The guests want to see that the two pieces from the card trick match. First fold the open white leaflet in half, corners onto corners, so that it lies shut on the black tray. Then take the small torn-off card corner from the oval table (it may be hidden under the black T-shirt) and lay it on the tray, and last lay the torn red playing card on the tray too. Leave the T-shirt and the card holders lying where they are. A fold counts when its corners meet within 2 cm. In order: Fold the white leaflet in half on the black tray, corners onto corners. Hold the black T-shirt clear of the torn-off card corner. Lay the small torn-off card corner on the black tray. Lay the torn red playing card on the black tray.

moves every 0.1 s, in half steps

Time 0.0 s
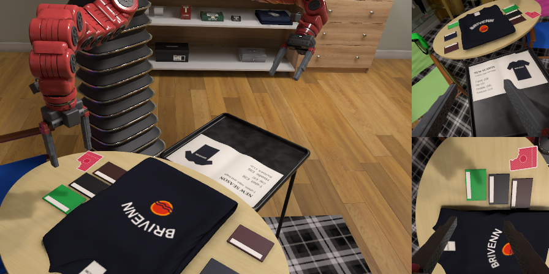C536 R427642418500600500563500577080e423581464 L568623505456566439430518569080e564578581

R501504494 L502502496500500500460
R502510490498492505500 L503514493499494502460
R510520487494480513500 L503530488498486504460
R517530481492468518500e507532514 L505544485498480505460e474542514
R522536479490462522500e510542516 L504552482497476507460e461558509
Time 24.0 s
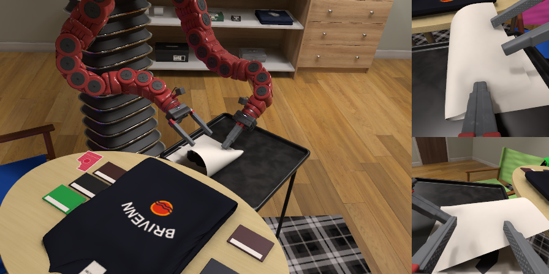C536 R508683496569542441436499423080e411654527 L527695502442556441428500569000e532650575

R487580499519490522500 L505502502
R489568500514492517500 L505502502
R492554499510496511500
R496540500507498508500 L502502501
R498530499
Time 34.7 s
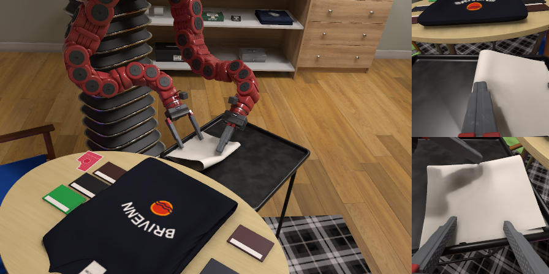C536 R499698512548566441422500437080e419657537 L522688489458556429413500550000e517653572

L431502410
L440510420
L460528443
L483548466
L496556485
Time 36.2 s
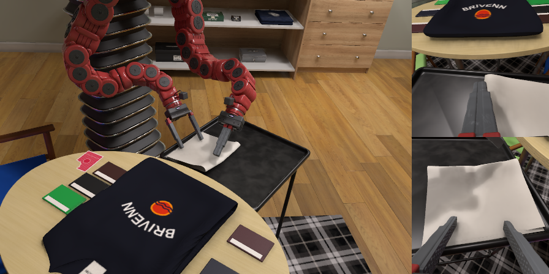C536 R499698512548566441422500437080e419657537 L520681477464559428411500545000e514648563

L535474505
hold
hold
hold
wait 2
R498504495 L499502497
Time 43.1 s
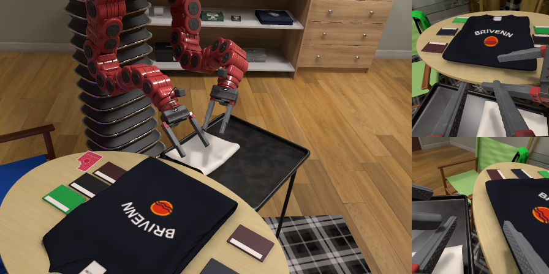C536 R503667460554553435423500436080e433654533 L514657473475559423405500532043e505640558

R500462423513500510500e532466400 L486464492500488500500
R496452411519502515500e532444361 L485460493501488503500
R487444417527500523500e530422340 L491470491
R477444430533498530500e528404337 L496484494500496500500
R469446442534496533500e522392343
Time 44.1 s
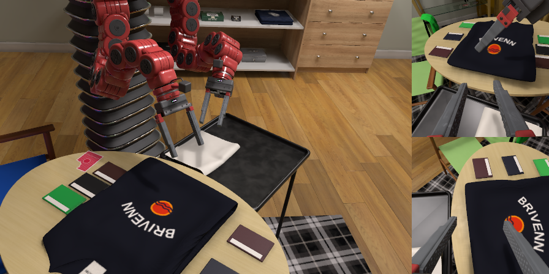C536 R497650439539581455425500434080e438627485 L512650472480559422403500525044e501637556

hold
hold
R502508496 L502508496
R501522498e502516505 L502520496e497518507
R501540498e502534505 L501538498e497536507
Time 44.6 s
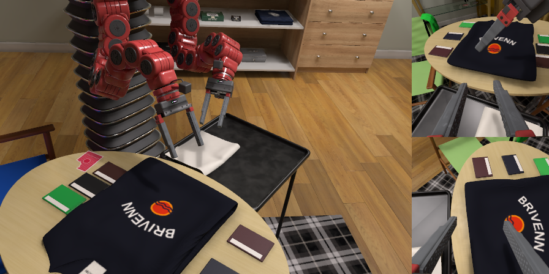C536 R497652439538581455425500434080e438628485 L512651472480559422403500525044e501638556

R501558498e501552507 L499558497e497552507
R502570496e499560508 L500570496e497562512
R500568496e499560508 L500568496e498562510
R499564497e499558506 L501564498e498560510
R501558498e502554505 L501558498e497556507
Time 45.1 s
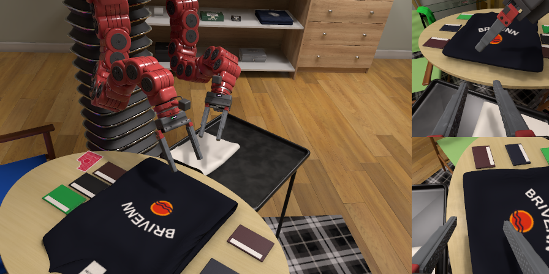C536 R497663439538581455425500434080e437639486 L512663471480559422403500525044e501649556

R501552498e503550503 L501552498e498552505
R501540498e507542499 L499540497e501544503
hold
hold
hold
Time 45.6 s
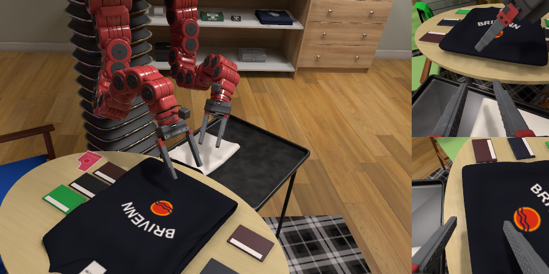C536 R497670439538581455425500434080e438647485 L512669472480559422403500525044e501657556

hold
R501520498e490502507
R503536499e480504506
R504548502e470506508
R504550502e470504508
R502538501
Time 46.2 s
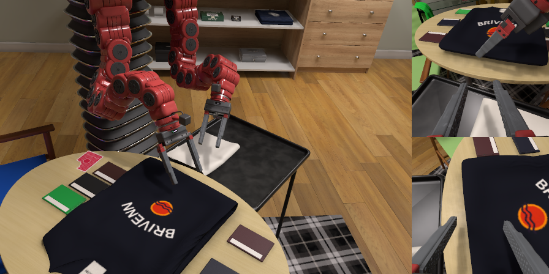C536 R497676440538581455425499434080e434648486 L512670472480559422403500525044e501657556

hold
hold
hold
hold
R499506497
R499510497e495496502
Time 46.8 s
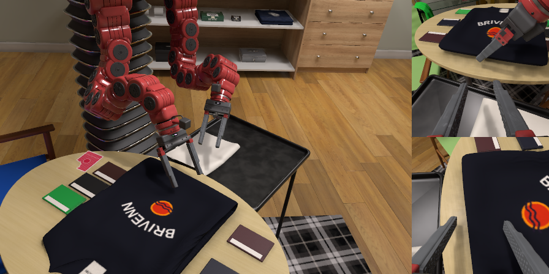C536 R498678440538581455425500434080e433648486 L512670472480559422403500525044e501657556

R499516497e490494502
R502518496e488494501
R501518498e488492501
R501518498e489494504
R501518498e489494504
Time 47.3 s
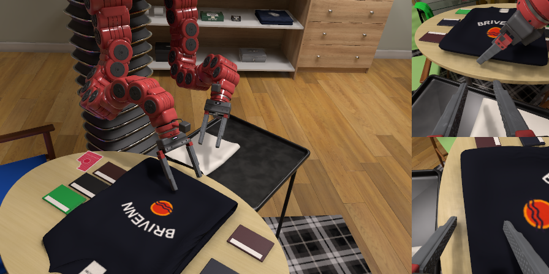C536 R498681440538581456424500434080e430647486 L512670472480559422403500525044e501657556

R501518498e489496504
R501520498e489494504
R500520500e489494504
R501520498
R499522497
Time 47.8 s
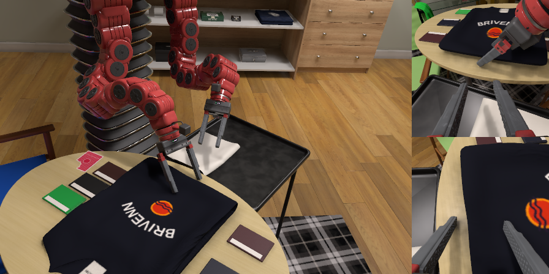C536 R498683440538581455425499434080e428646486 L512669472480559422403500525044e501657556

R501504498
hold
hold
hold
R501504498
hold
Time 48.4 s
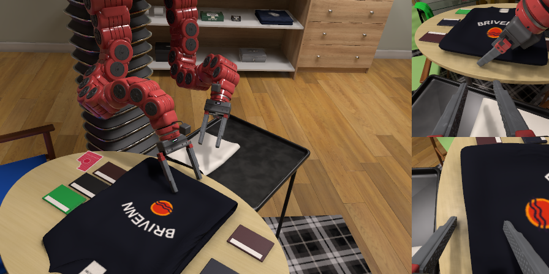C536 R498683440538581455425499434080e428646486 L512670472480559422403500525044e501657556

R499506497503500499460
R498506495503500499460
R497506492503500499460e492490499
R497506492503500499460e490488498
R499506493503500499490e488484497
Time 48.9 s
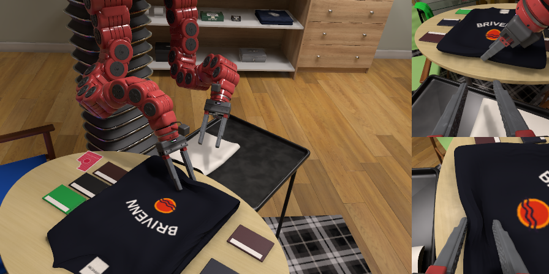C536 R497683439538581456425500434035e428645485 L512670472480559422403500525044e501657556

R499508493503500499490
R497508492503500499490
R495508491502500501490
R493508490502500501490
R493508490502502501490
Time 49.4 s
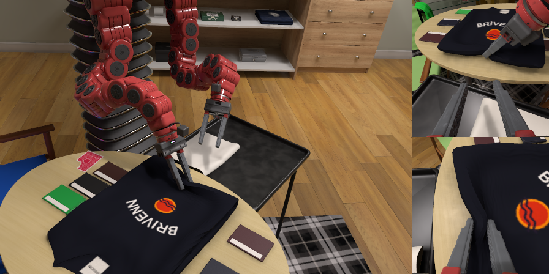C536 R497683438539581456425501434022e427643484 L512670472480559422403500525044e501657556

R495508491502502501490
R497508492502500501493
R498508495500500500493
R498508495500500500493
hold
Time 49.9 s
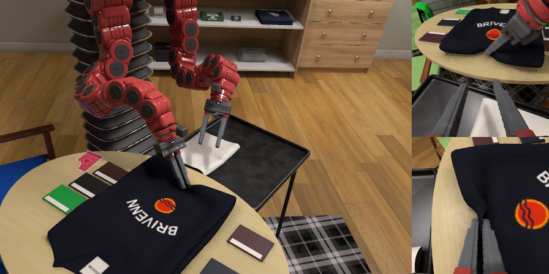C536 R496683438539581456425501434006e426643484 L512670472480559422403500525044e501657556

hold
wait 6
R492482488498500499500
R486454478497502497500
R479430469494504495500
R475422462491506491500
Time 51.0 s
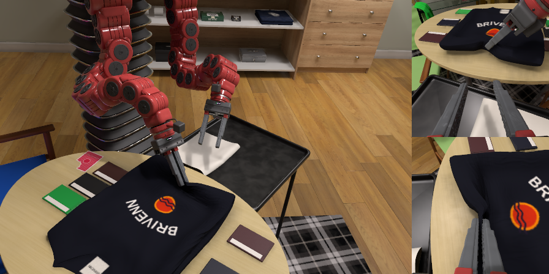C536 R494677435540580455424501435005e424641483 L512670471480559422403500525044e501657556

R473420457489508491500
R470424454487510490500 L499502493
R469430451487510490500 L486502472
R465434447487510490500 L474504446503498499500
R463438442489510491500 L464504429504498500500
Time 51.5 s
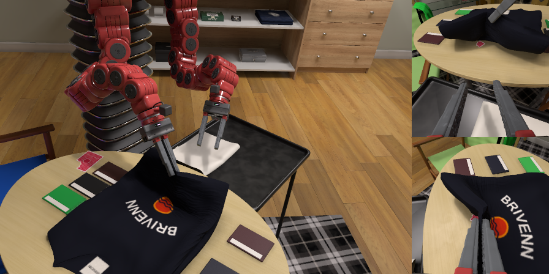C536 R489662428542573446421501439005e419634480 L511670469480559422403500525044e500656554

R458442437489510491500 L461502421504498500500
R457446435489510491500 L460504418504498500500
R460450438488508492500 L459502416504498500500
R470466454491506496500 L458502418505496498500
R484482473495504498500 L461504421
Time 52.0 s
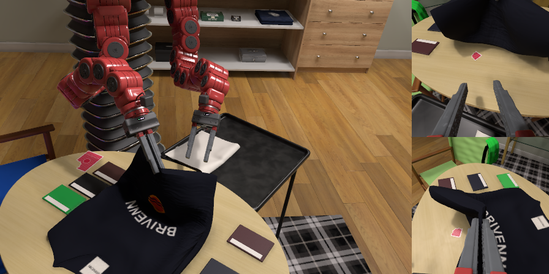C536 R480649415542566438417501445005e414630477 L502670452481562424403499524044e497651542

L473500444
L485504469
hold
hold
hold
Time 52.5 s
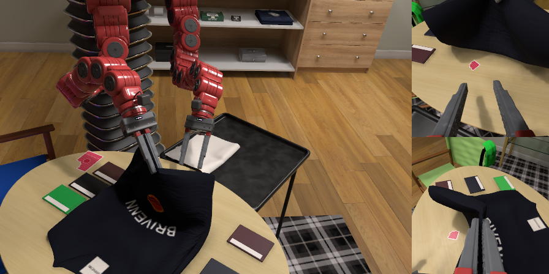C536 R479648414542565437416501445005e413630477 L498670445482563424403500523044e495648537

hold
hold
hold
R501506498
hold
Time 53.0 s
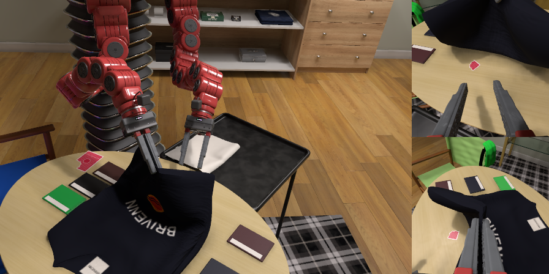C536 R479648414542565437416501445005e413630477 L498670445482563424403500523044e495648537

hold
hold
hold
L498514471504494500500
L497524444507486499500
L496534421509482500500
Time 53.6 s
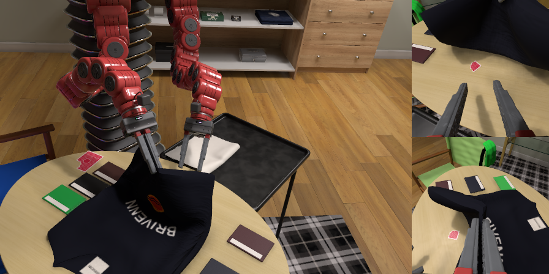C536 R479649414542565436416501445005e413630478 L498671442484564425402500520044e494647535

L497536415507480499500
L497536415507478499500
L496534417507478499500
L495532423507482499500
L497534435505486498500
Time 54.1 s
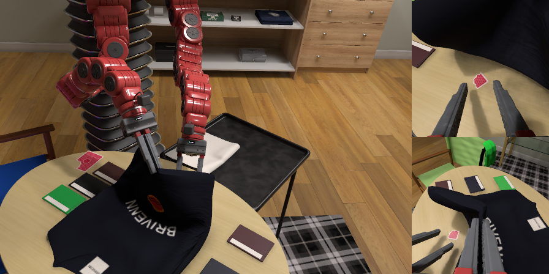C536 R479649414542565436416501445005e413630478 L497678425495569427400499506044e494638522

L499530453503490499500
L498526471
L498524484
L500520491
L499512493
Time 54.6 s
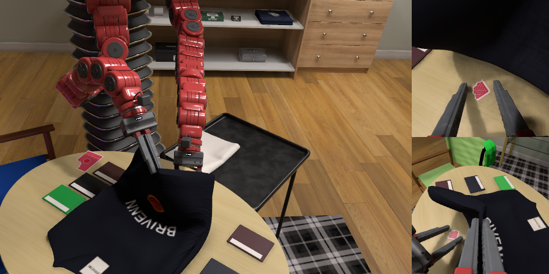C536 R479649414542565436416501445005e413630478 L497683420499570428400500502044e494633516

hold
L499508497
hold
hold
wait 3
L498504495
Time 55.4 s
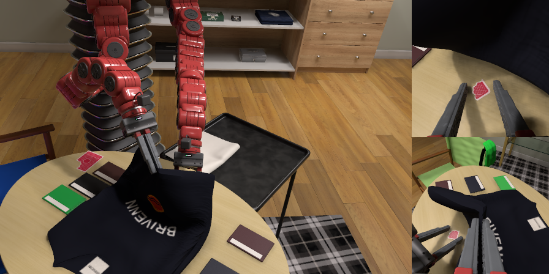C536 R479649414542565437416501445005e413630478 L497684419499569428400500502044e494634516

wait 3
L499506497
hold
L500508496
L500510496
L500512496
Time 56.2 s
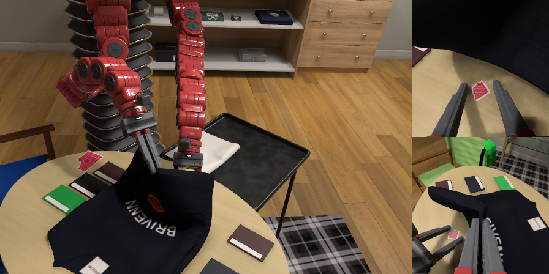C536 R479649414542565436416501445005e413630478 L497684419499569428400500502044e494633516

hold
L501504498
hold
hold
hold
hold
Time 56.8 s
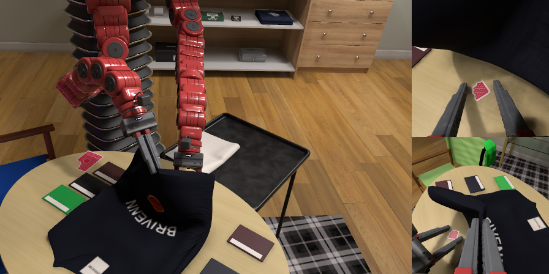C536 R479649414542565437416501445005e413630478 L497684419499569428400500502044e494634516

hold
L498506495500500500482
hold
hold
L500506496500500500497
L500498496502502501490
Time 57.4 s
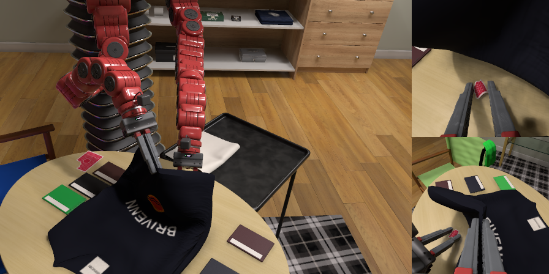C536 R479649414542565437416501445005e413630478 L497684419499569428400500502024e494634516

L499488497
L500476511502502501509
L499468526501500498500
L502460540
L501462547
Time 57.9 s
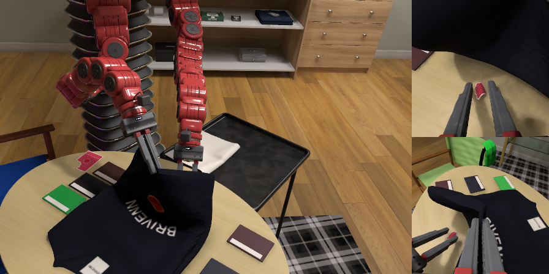C536 R479649414542565437416501445005e413630478 L496679422498570428400500503026e493636519

L501474536
hold
hold
hold
hold
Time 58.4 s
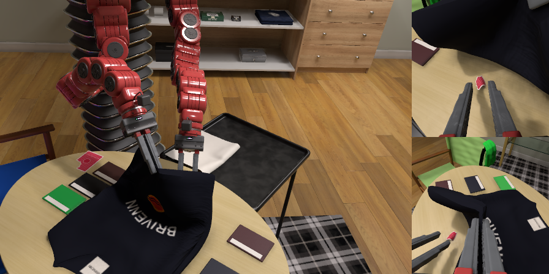C536 R479649414542565437416501445005e413630478 L497675428499570428400500502026e491639523

hold
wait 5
L501512487500500500514
L502522477
L502530470
L501534468
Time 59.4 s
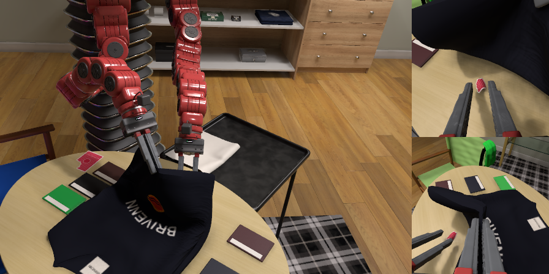C536 R479649414542565437416501445005e413630478 L497677425499570428400501502026e492637521

L502532472
L499530478
L500522485
L500524491
L499520493
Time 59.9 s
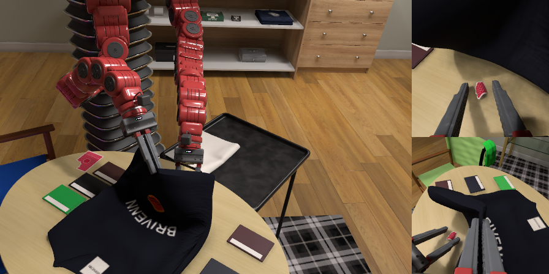C536 R479649414542565437416501445005e413630478 L497682421499570428400500502040e494635518

L500518496
L499516497
hold
hold
hold
L502506496502500501481
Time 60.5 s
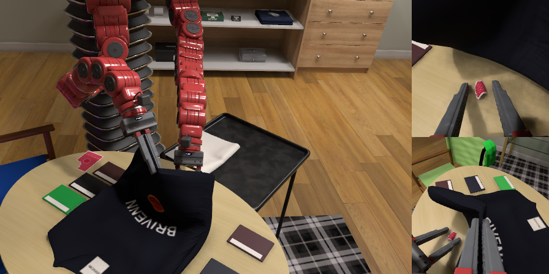C536 R479649414542565437416501445005e413630478 L497684421499569428400500502040e494636518

hold
hold
L499506497500500500500
hold
hold
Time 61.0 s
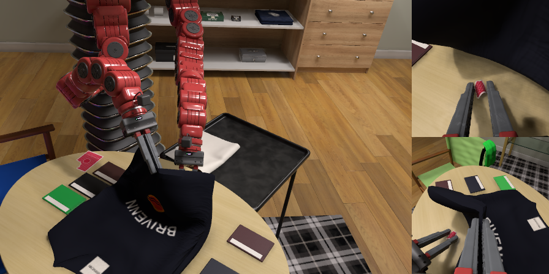C536 R479649414542565437416501445005e413630478 L497684421498569428400500502021e494636518

hold
hold
L500506496500500500495
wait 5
L499502497
L499496497
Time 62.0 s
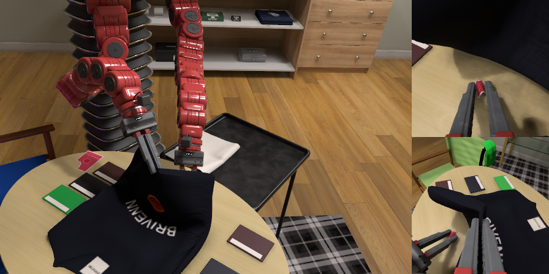C536 R479649414542565437416501445005e413630478 L497684421499569428400500502016e494636518

L499484502
L501474513
L499464526
L501458538500500500500
L501462536
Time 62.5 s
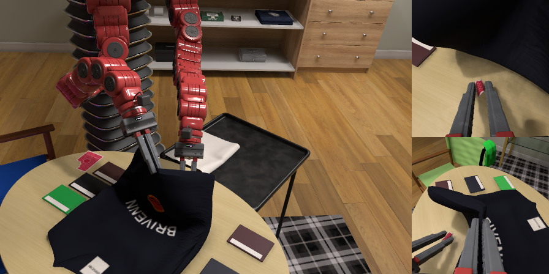C536 R479649414542565437416501445005e413630478 L497679424498569428400500502016e492638522

L500480524
hold
L500498500
hold
hold
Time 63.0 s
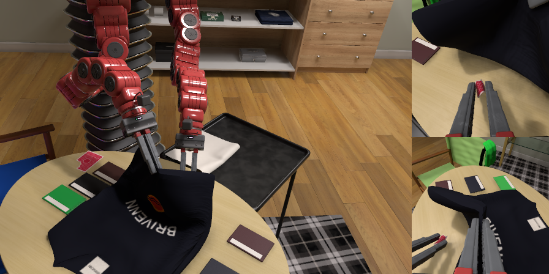C536 R479649414542565437416501445005e413630478 L497675429498569428400500502016e491639524

hold
hold
L523500526
R504508502 L547498556502498501500
R518526523505496504500 L567496581
R537546550510492507500 L574494588503496499500
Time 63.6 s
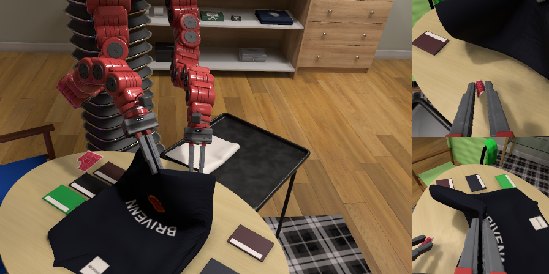C536 R479650415542565437416501445005e413630478 L503674436499570428400500502016e492643529

R549564566514490508500 L576494589
R555574573515488511500 L577502587504496500500
R550586569517488512500 L582510581504494500500
R548594563517486512495 L587518574506490501500
R541596556517486512500 L591526570506488501500
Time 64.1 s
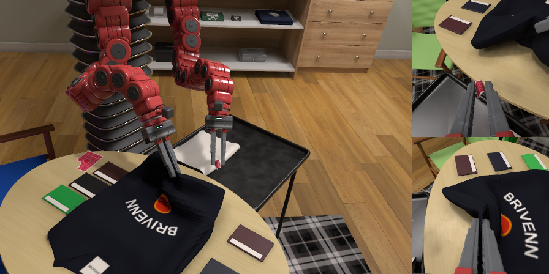C536 R490666430541575448422501438004e420636481 L521674455502571430400500497016e498648539

R539592550515488511500 L597530568506486501500e549524551
R534582546513492510500 L598534566504486500500
R528570539511496509500 L598532566504486500500
R517546525 L598530564504486502500
L597530563504486502500
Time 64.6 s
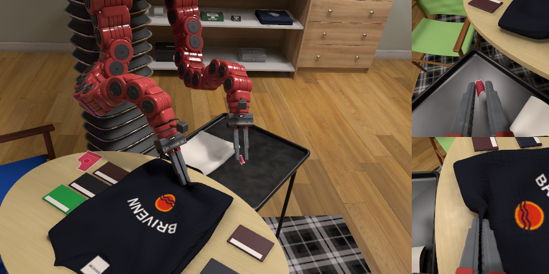C536 R496680439539581456424501435004e426641484 L541680468509573432401500487016e508653548

L592534563504486500500
R501506498 L586538563504486500500
L572544559504488500500
L559550555502490501500
L547554552502492501500
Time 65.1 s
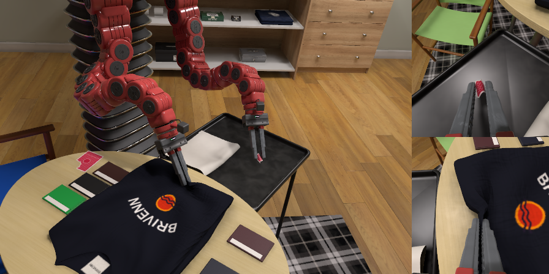C536 R497681439539581456424501435004e427642484 L556688481514574435402500479016e516657556

L539552546500492500500e512534551
L529546533
L518540519
L508538510
L503534503
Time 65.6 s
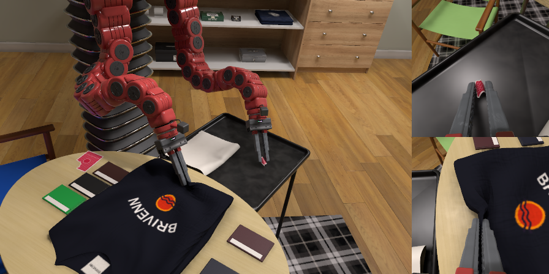C536 R497681439539581456424501435004e426642484 L561696487516574435403500476016e517662562

L502524501
hold
hold
hold
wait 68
R501504498502500501540 L499504497500500500518
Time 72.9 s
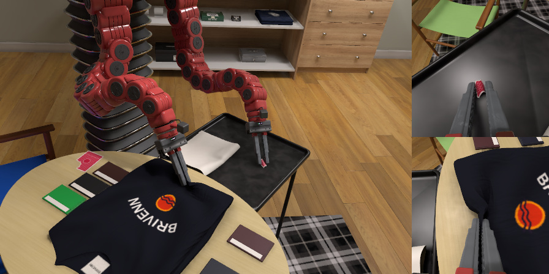C536 R497681439539581456424501435004e426642484 L561698487516574435403500476016e517663563

R501504498502500501540
R501504498500500500540
R502504496500500500540
R502502496500500500540
R502502496500500500530
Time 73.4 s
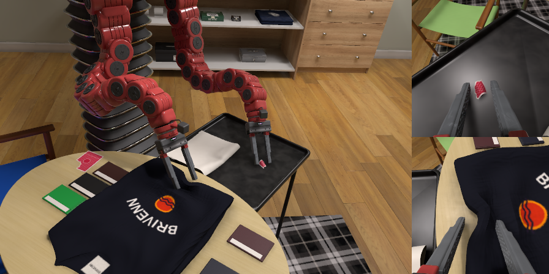C536 R497681439538581456424501435060e427642484 L561698487516574435403500476034e517663563

hold
R499504497
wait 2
L501502498
R504494500 L501496498
R507480503 L501488498
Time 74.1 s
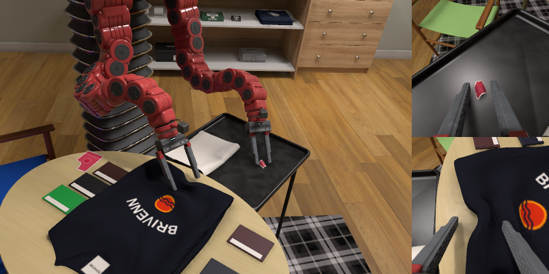C536 R497680439538581456424500435076e427642484 L561698487516574435403500476034e517663563

R506454505e504462486 L501480498
R505432504e504444477 L501476498
R502440501e500448480 L502482496
R500466500
L499498497
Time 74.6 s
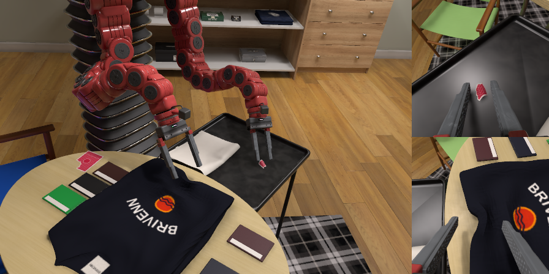C536 R497670440538581456424500435076e427634480 L561694487516574435403500476034e518661562

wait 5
L501502498
hold
hold
L501504498500500500466
L500506496
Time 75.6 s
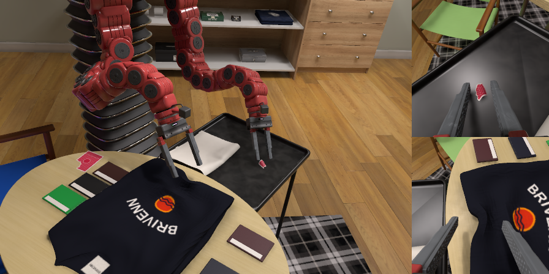C536 R497669440538581456424500435076e427634480 L561694487516574435403500476030e518661562

L500508496
L500510496
L499510497
L501512498
L501514498
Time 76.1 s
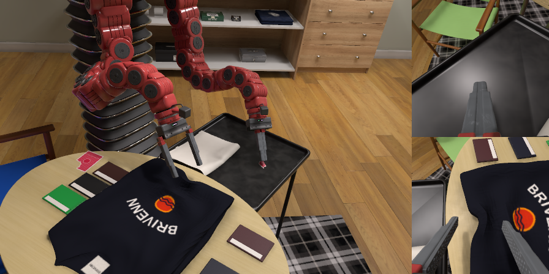C536 R497669440538581456424500435076e427634480 L561695487516574435403500476000e517662562

L501516498
L499516497
L499514497
L501512498
hold
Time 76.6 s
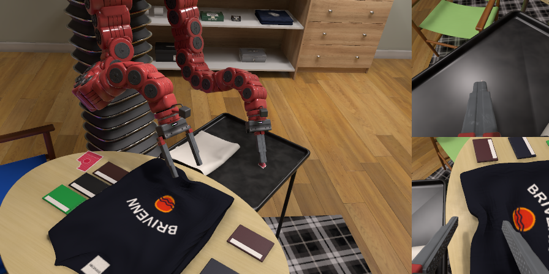C536 R497669440538581456424500435076e427634480 L561697487516574435403500476000e517663563

hold
hold
hold
R483480470497514497500 L500506496
R464462440494526493500 L500508496
